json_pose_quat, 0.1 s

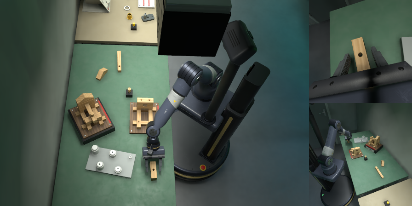R 15 600 45, -44 50 -75, 75 66 0, 56. Base. Camera -203 1100 1620, 24 -45 -86, -81 -58 8
{"arm": {"position": [0.015, 0.600, 0.045], "rotation": [0.325, -0.387, -0.850, -0.147], "gripper": 0.056}, "base": [0.000, 0.000, 0.000]}

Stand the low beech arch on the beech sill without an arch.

{"arm": {"position": [0.012, 0.602, 0.034], "rotation": [0.325, -0.387, -0.850, -0.148]}}
